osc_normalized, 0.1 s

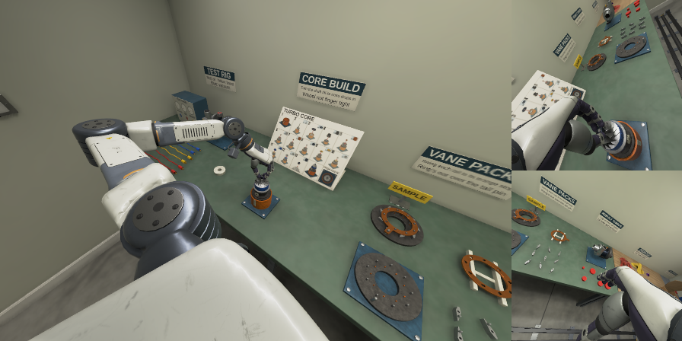R 342 -522 1266, 0 0 -100, 100 0 0, 96, tips 15 -12 123, 21 106 124, 4 106 125, -13 107 122, -28 104 102. L 374 456 1038, 0 0 -100, -81 59 0, 7, tips 16 -36 124, 24 -57 125, 7 -58 126, -11 -43 56, -22 -42 51. Base. Head 57 43. Camera 95 70 1512, 40 61 -69, 84 -54 0

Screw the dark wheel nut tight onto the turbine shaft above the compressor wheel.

[0.000, 0.000, 0.000, 0.000, 0.000, 0.000, -1.00, 0.000, 0.000, 0.000, 0.000, 0.000, 0.000, 0.000, 0.000, 0.000, 0.000, 0.000, 0.000, 0.000, 0.000, 0.000, 0.000, 0.000, 0.000, 0.003, 0.001, -0.300, 1.00, -0.004, 0.012, 0.005, 0.006, -0.009, 0.007, -0.004, -0.006, 0.002, 0.000, 0.000, 0.000, 0.000, 0.000, 0.000, 0.000, 0.000, 0.000, 0.000, 0.000]
